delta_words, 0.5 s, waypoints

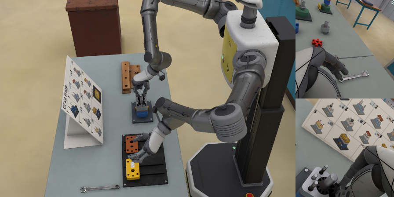R -75 1164 1346, -3 100 1, -100 -3 -6, 1, tips 16 38 134, 17 61 135, 7 49 68, -11 47 60. L -97 1122 950, -77 59 23, 13 -21 97, 67, tips 12 -9 134, 26 -93 136, 6 -92 135, -11 -44 71. Base. Camera 1279, -2 66 75, 100 3 0

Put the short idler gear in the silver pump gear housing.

R down 13 tipaway 0 close 1t500510497i502490496m500500501r500500500 L right 0 open 1t500500500i500501499m500500500r500500500 B500500500
